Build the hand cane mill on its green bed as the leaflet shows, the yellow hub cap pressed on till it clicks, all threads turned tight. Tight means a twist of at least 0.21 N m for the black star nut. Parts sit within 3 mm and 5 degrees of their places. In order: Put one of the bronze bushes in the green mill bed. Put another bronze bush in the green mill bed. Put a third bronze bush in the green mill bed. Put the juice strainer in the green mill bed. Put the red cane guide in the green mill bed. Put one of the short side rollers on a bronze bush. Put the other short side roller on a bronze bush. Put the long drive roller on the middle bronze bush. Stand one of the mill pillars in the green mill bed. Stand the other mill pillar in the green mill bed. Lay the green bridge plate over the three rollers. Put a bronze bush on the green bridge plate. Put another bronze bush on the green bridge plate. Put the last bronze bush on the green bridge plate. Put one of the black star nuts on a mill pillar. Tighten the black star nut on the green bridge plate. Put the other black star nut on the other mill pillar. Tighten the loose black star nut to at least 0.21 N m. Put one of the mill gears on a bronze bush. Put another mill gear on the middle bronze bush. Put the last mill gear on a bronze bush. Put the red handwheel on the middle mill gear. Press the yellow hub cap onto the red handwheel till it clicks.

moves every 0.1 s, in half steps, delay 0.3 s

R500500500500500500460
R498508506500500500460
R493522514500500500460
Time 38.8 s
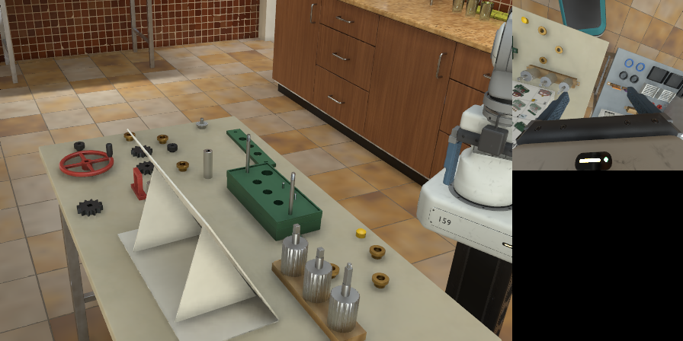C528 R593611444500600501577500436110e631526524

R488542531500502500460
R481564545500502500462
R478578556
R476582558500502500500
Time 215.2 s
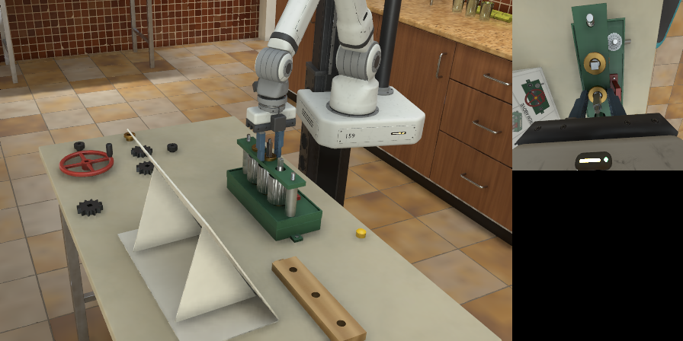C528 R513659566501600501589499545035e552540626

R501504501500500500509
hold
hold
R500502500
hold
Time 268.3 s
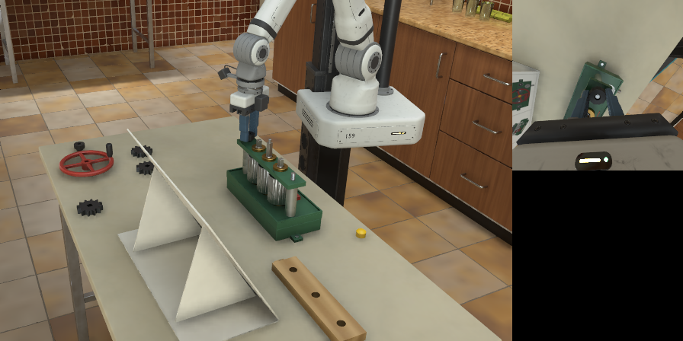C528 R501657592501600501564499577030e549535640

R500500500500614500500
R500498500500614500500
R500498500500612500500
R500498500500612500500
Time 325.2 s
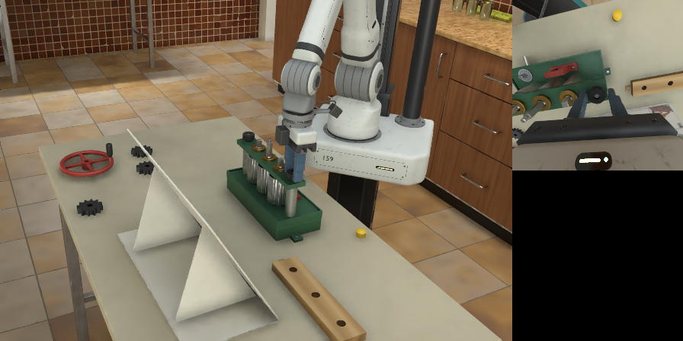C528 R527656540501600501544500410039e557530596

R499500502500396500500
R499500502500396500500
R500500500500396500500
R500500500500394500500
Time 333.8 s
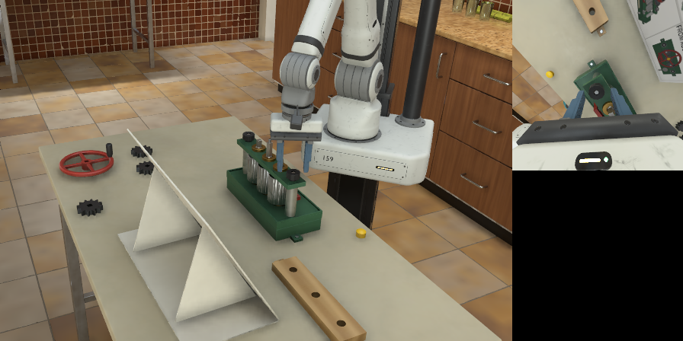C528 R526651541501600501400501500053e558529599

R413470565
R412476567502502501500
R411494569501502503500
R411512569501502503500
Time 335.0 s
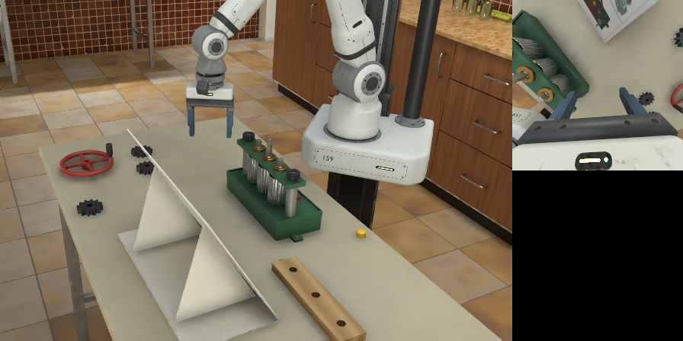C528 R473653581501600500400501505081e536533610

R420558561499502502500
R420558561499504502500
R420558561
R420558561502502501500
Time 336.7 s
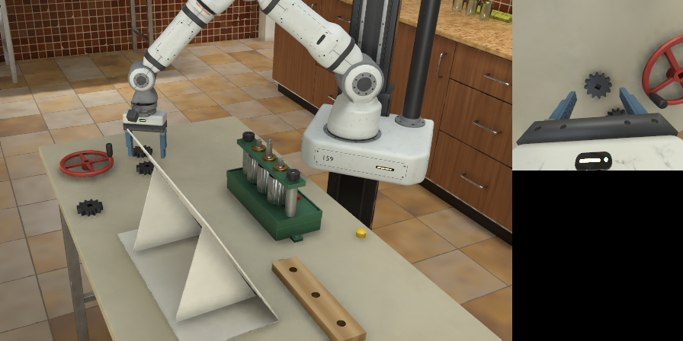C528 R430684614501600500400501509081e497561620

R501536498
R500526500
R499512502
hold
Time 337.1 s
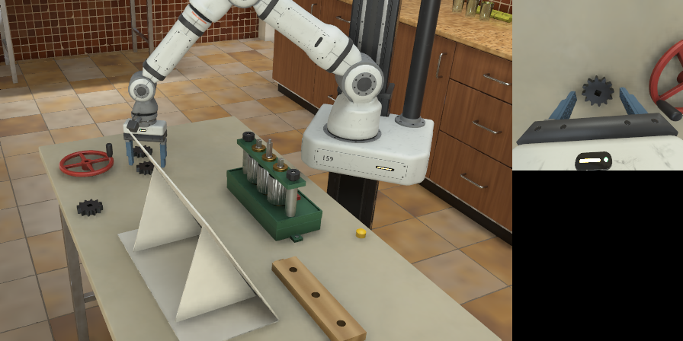C528 R430692613501600500400502509081e494565619

R500500500
hold
R500500500500500500460
R500500500500500500460
R500498500500500500460
hold
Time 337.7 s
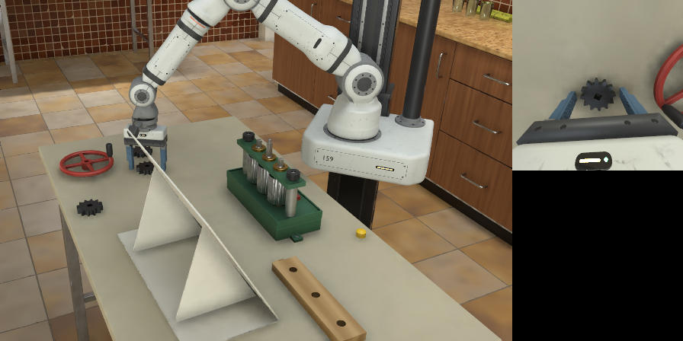C528 R430695613501600500400501509081e492567619

R500500500500500500460
R500500500500500500460
R500500500500500500490
R500500500500500500490
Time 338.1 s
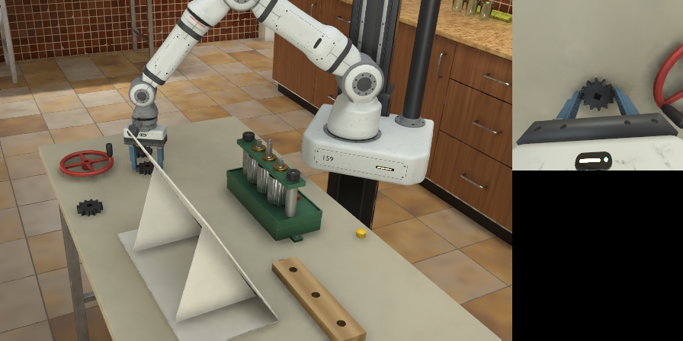C528 R430694613501600500400501509063e492567619

R500500500500500500490
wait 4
R505482497500498500500
R512462495500494500500
R531436487502488501500
R553422477500480500500
R571420468500472500500
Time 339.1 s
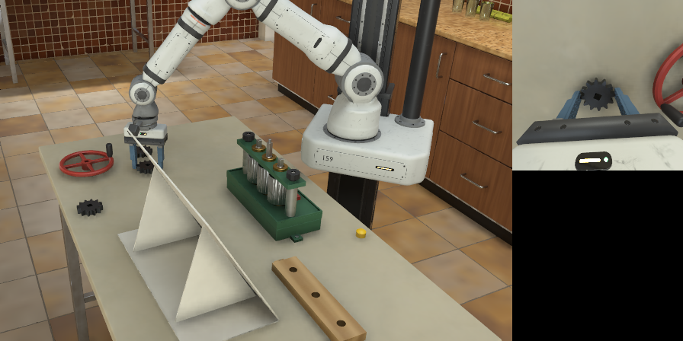C528 R431692613501600500400501508063e493566619

R581428463500468500500
R585432462501466498500
R585432462501466498500
R585432462501466498500
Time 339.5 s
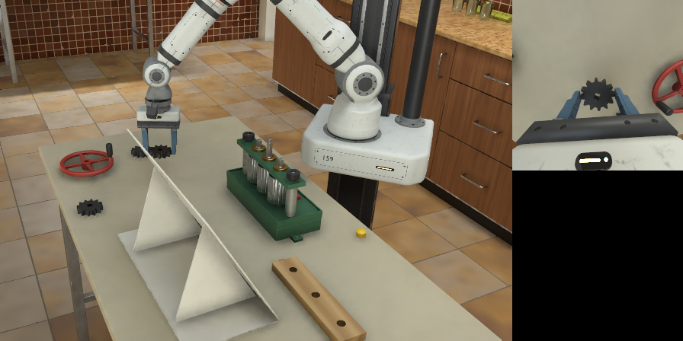C528 R442677608501600500400501492063e504553617

R585432462499466497500
R585432462499466497500
R585432462500466500500
R585434462500466500500
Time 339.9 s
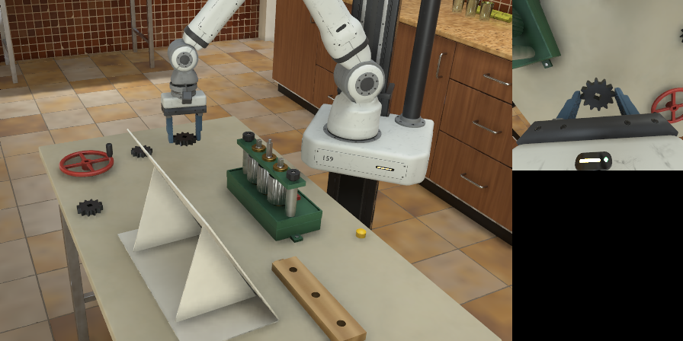C528 R460663600501600501405501468063e522540615

R585440462501466498500
R590456459499464497500
R596476455499460497500
R600494456501460498500
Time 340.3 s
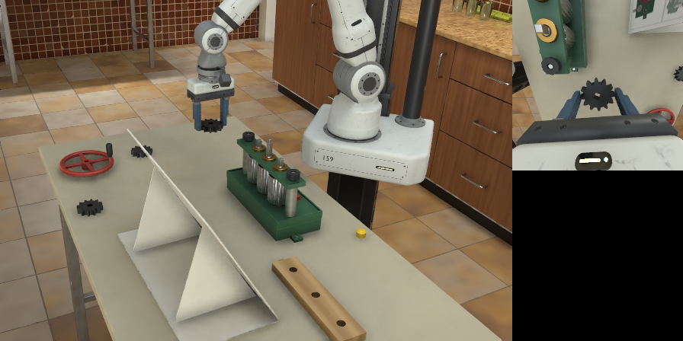C528 R478649592500600501416501445063e542530615

R595504458500462500500
R575510467498470499500
R551512478499480497500
R524508489501490498500
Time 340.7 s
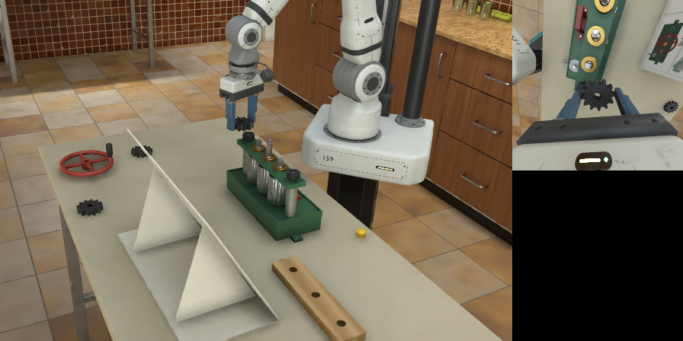C528 R498645583501600502435502424063e557526618

hold
R501498498
hold
hold
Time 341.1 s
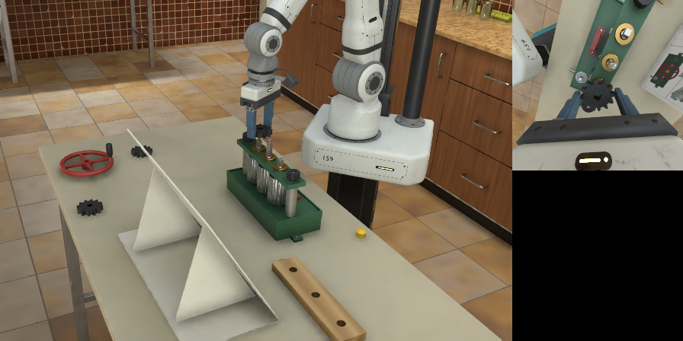C528 R508647579501600501445502416063e562525618

hold
R500508500
R500518500
R498518499
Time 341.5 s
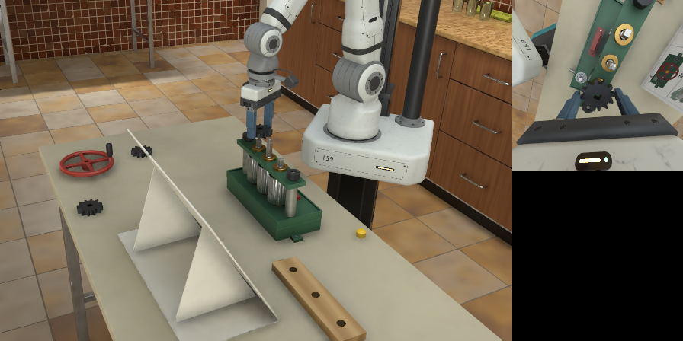C528 R508647579501600501445502417063e562525618

R498512499
R500510500
R502508501
hold
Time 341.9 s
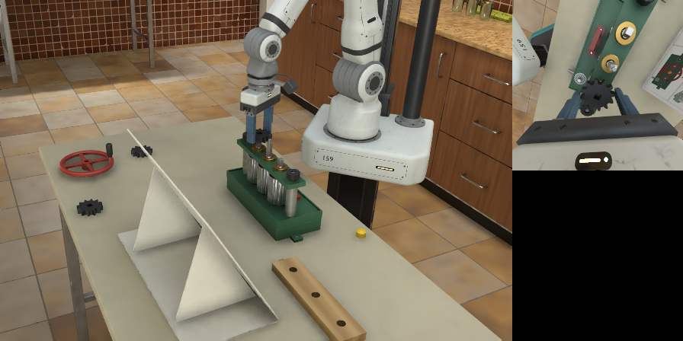C528 R507651579501600501445502417063e560525617

R500500500
hold
hold
R500506500
R500514500
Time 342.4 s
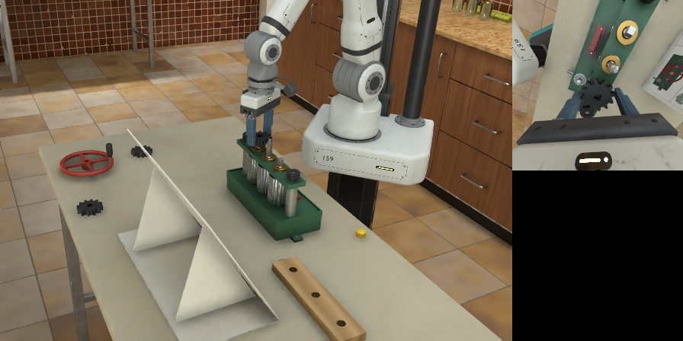C528 R507652579501600501445502417063e559526616

R500518500
R500514500
R500506500
hold
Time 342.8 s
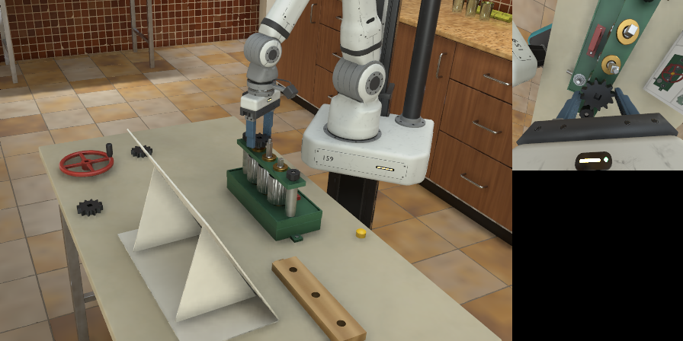C528 R507654579501600501445502417063e557526615

hold
R500500500498500499510
R500500500498500499509
hold
hold
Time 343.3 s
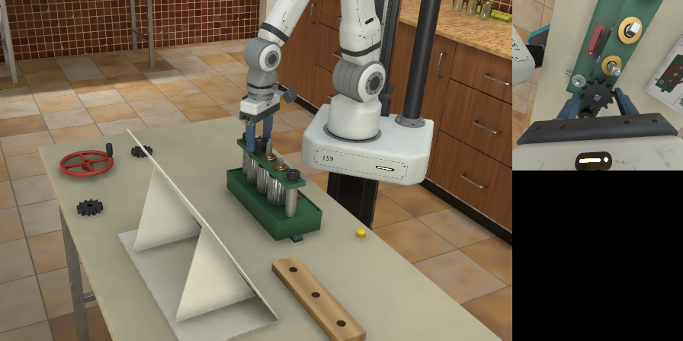C528 R507656579501600501445502417063e556526613

hold
hold
hold
hold
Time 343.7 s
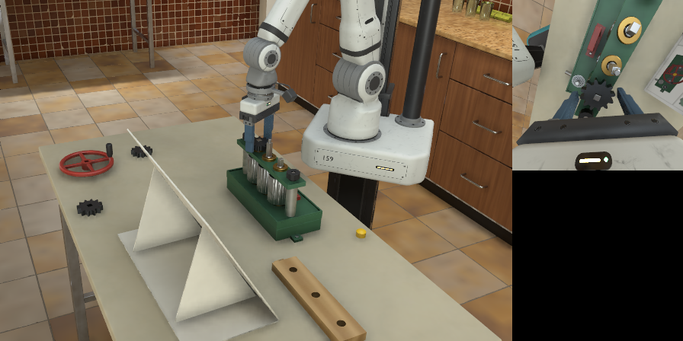C528 R507656579501600501445501417072e556526614

R500482500500500500508
R495464503
R474452504500502500500
R448454507500504500500
R418472508500508500500
R399492508502510501500
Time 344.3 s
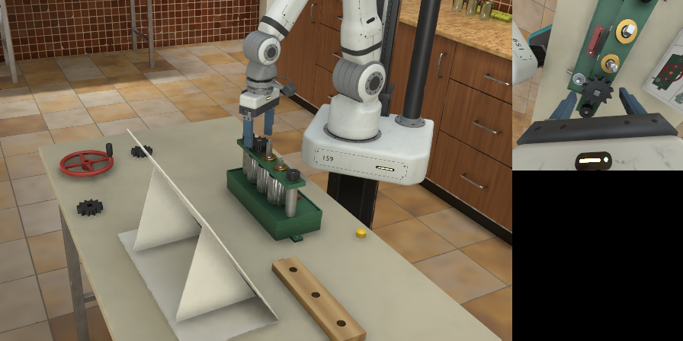C528 R505650579501600500445501417080e559526616

R391508506502510501500
R391516501500510500500
R394526498499510502500
R395534494499510502500
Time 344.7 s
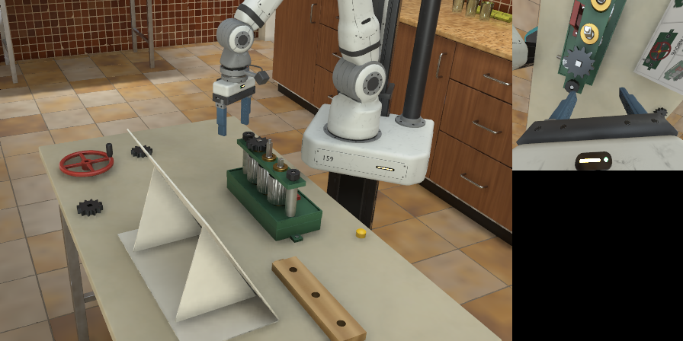C528 R488646580501600501440501420080e552527615

R396538490501510503500
R395538486501510503500
R397538480499512502500
R398540476500510500500
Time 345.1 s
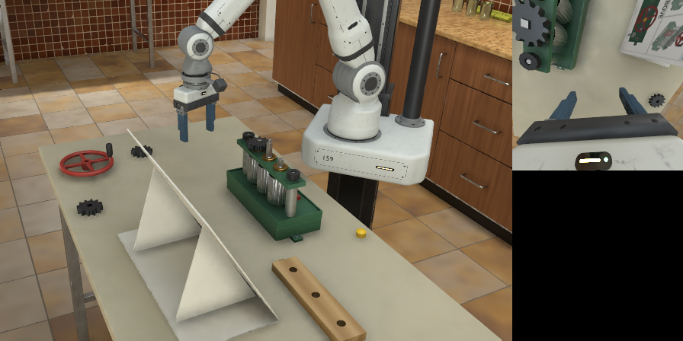C528 R466652580502600500434501425080e534534609

R400540473500510500500
R401540469499510502500
R404542466499510502500
R405546462499510502500
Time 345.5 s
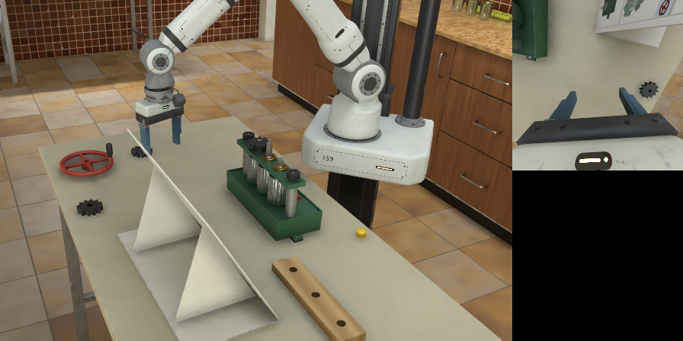C528 R444661576502600501429502430080e516546604

R408552459499510502500
R413556458499510502500
R417556457499508502500
R423554457499508502500
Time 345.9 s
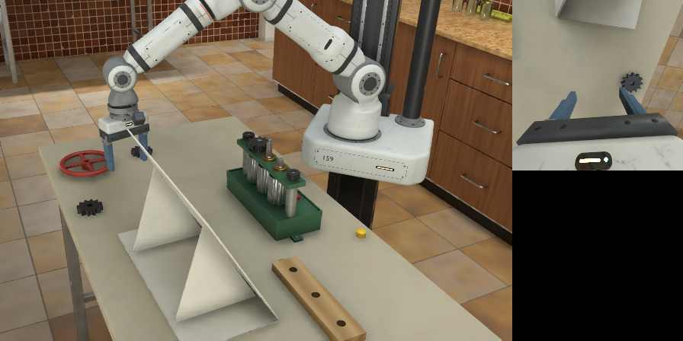C528 R423670569502600501424502436080e500563598

R442544463499506502500
R462530473499504502500
R481512486
hold
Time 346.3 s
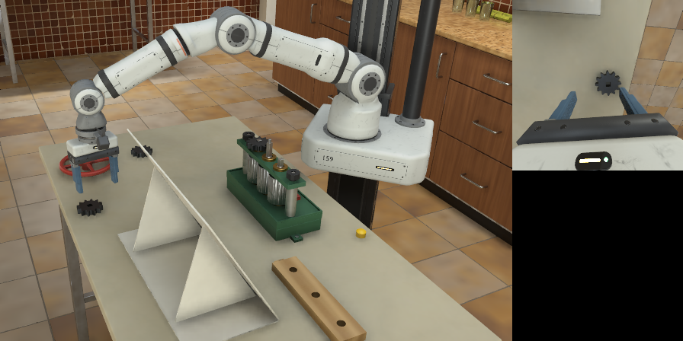C528 R407681560502600501420502440080e488587593

hold
hold
R498512499
R498526499
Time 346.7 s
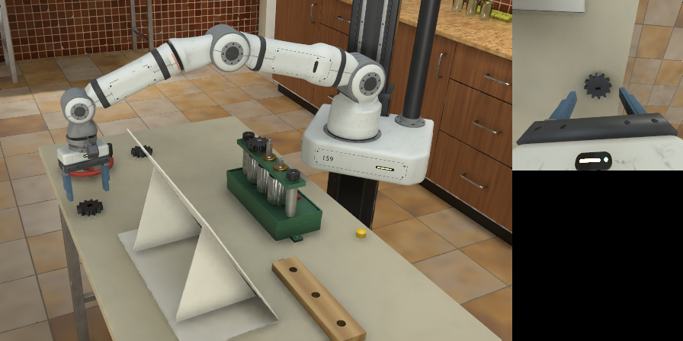C528 R403684558501600501419502441080e485597591

R500540500
R500544500
R500536500
R500526500
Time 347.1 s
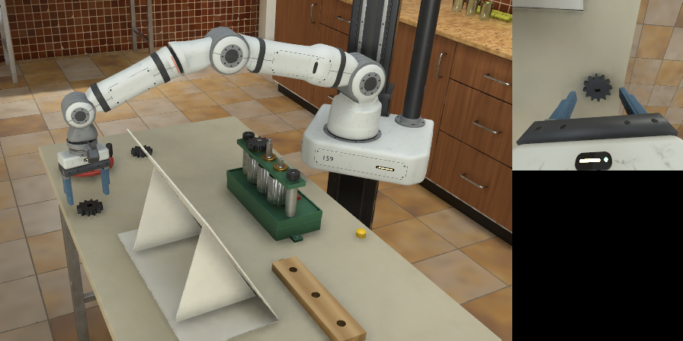C528 R403688558501600501419501441080e484599590

R500512500
hold
hold
R502500501500500500460
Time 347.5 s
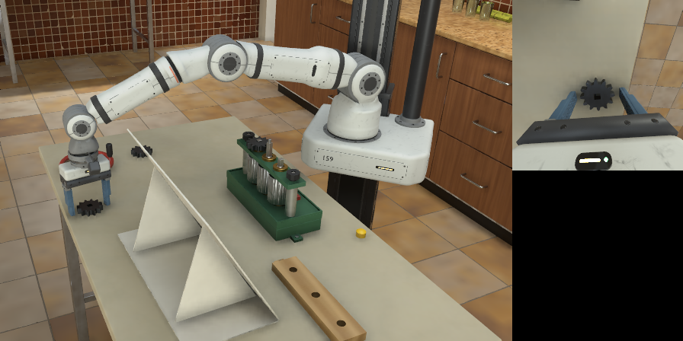C528 R403695558501600501419501441080e483603590

R502500501500500500460
R500498500500500500460
R500498500500500500460
R500500500500500500460
R500500500500500500490
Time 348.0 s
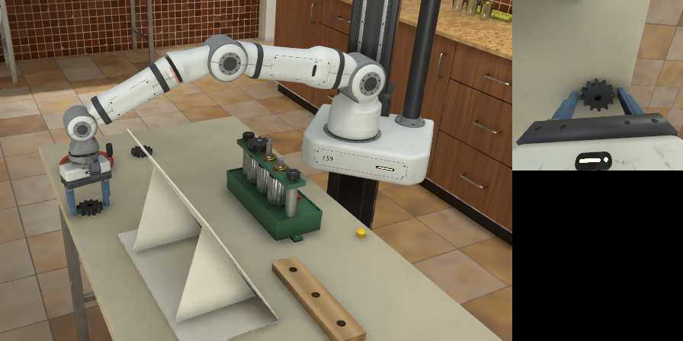C528 R403695558501600501419501441070e483603590

R500500500500500500490
R500500500500500500490
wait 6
R502482501
R506458502
R513424506
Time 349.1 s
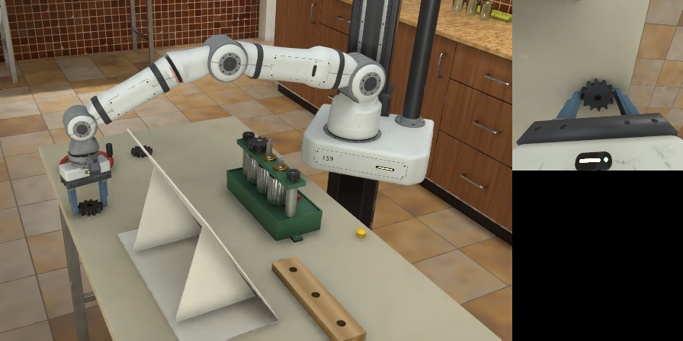C528 R403695558501600501419501441063e483603590

R522400511
R529390513
R537390516500498500500
R547396519
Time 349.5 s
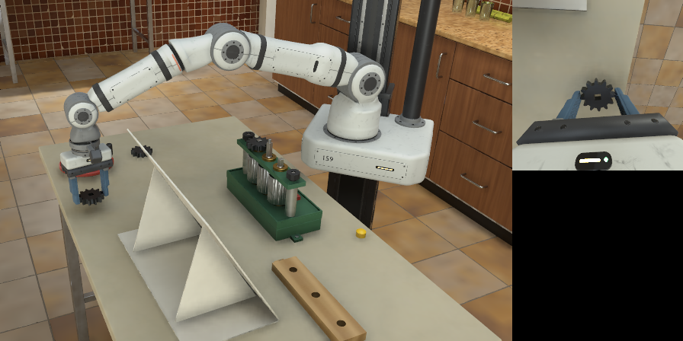C528 R405684558501600501419501441063e485596591

R559404520
R578426526501498498500
R595450530
R606466529500498500500
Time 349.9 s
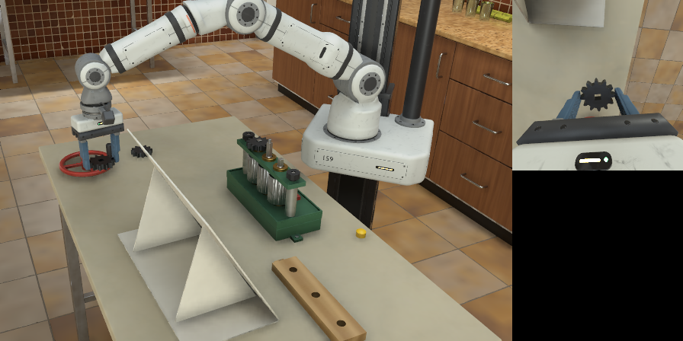C528 R413662562500600500420501441063e493575594

R609472526500498500500
R610474522501496498500
R612476518
R613476514501498498500
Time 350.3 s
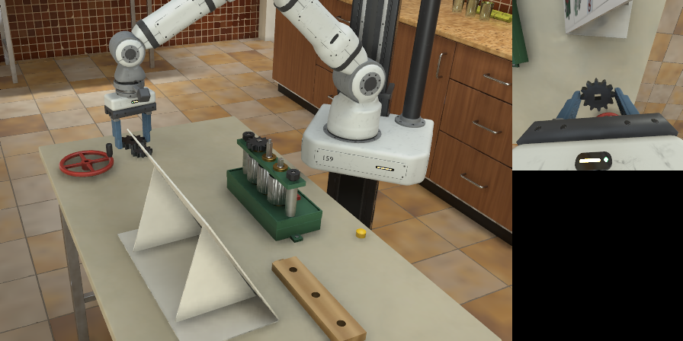C528 R434652568500600500420500439063e508554599

R612474510501498498500
R611474506501496498500
R613476502
R612476497500498500500
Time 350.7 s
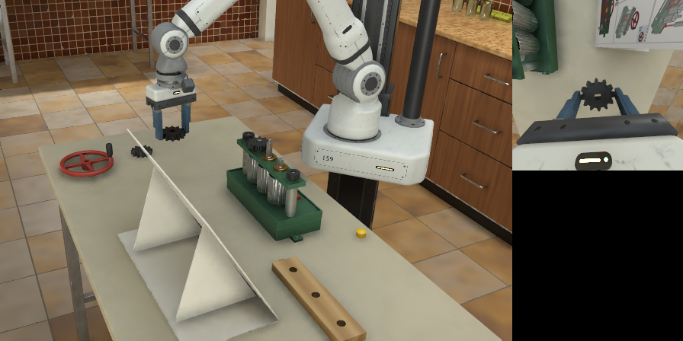C528 R457647572501600501422501438063e526539604

R611476493500498500500
R611476487
R612478483501496498500
R609488480
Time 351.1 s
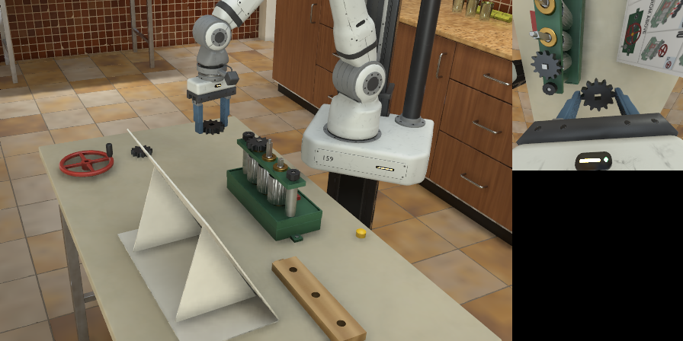C528 R481642572500600501423501436063e544530609

R603498480
R579506481501498498500
R553508485
R526506491
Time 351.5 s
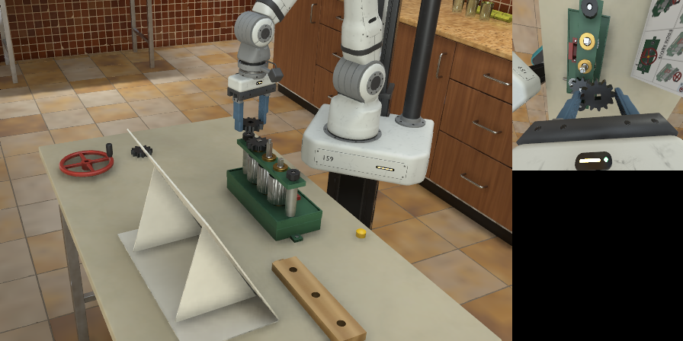C528 R504639568500600501424501435063e560525615

hold
hold
hold
hold
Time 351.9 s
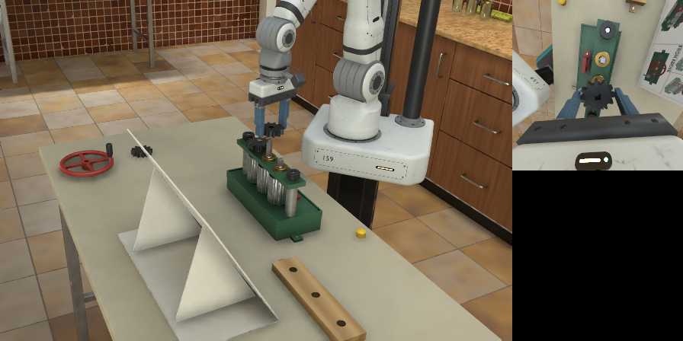C528 R514641566501600502425502434063e565525618

R498512499
R498524499
R498528499
R498524499
R500516500
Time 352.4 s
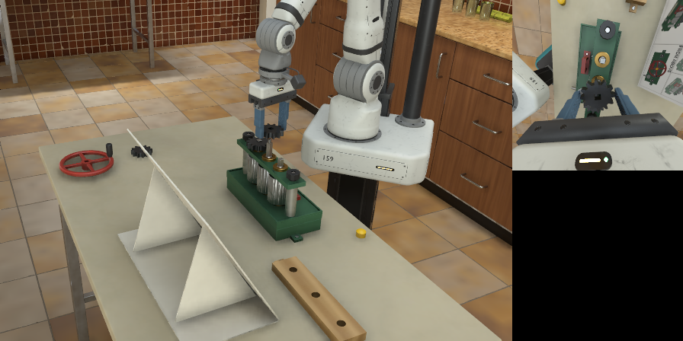C528 R514642566501600502425502434063e565525617

R500512500
hold
hold
hold
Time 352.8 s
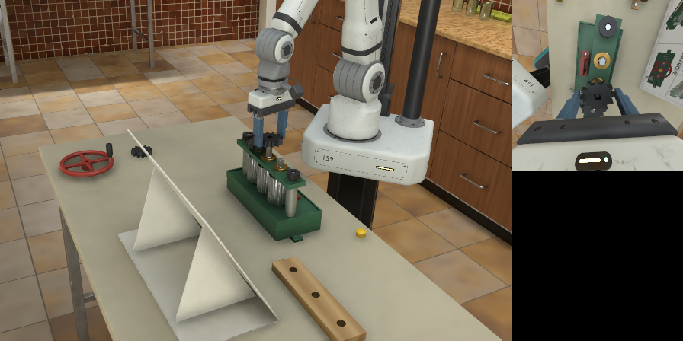C528 R514647566501600502425502434063e561525614

R500510500
R500522500
R500530500
R500530500
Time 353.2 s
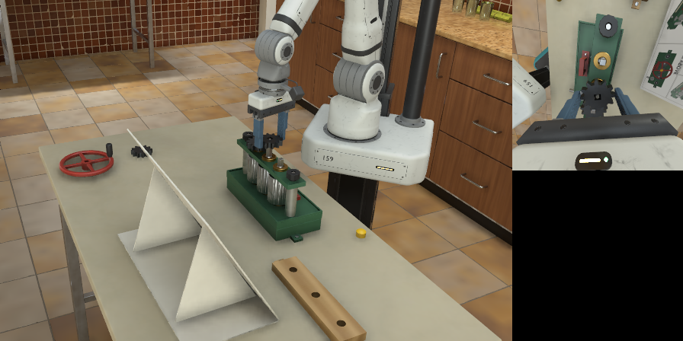C528 R514648566501600502425502434063e561526613

R500524500
R500516500
hold
R500500500
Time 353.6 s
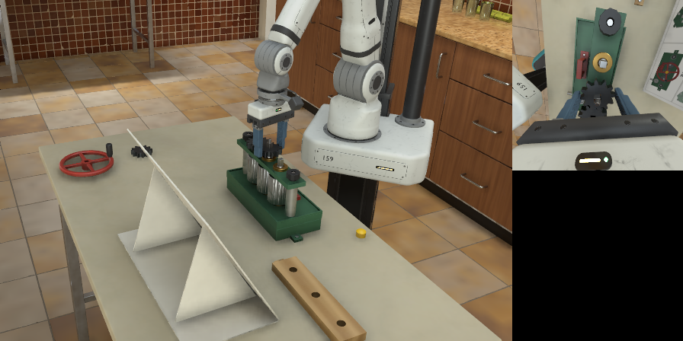C528 R514655566501600502425502434063e558527610

hold
hold
R499500502500500500510
R499500502500500500509
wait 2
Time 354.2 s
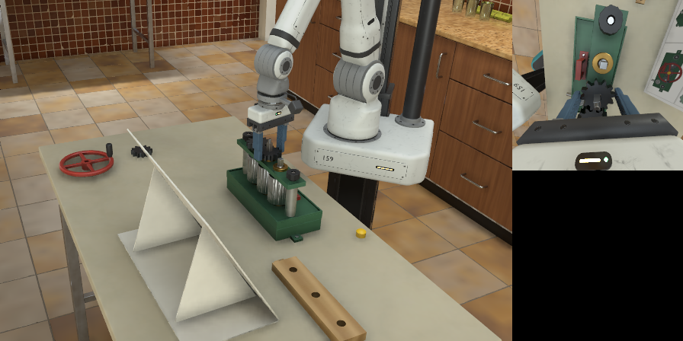C528 R514656566501600502425502434063e556527609

hold
hold
R500482500500500500508
R497464503
R483450514
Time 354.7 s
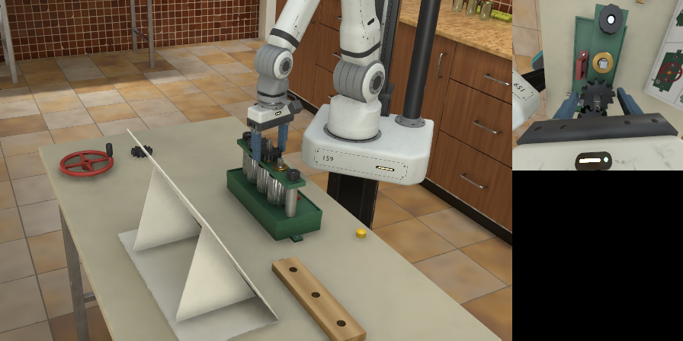C528 R513656566501600502425502434072e556527609

R464448528
R441464547500498500500
R425482560
R416498568500498500500
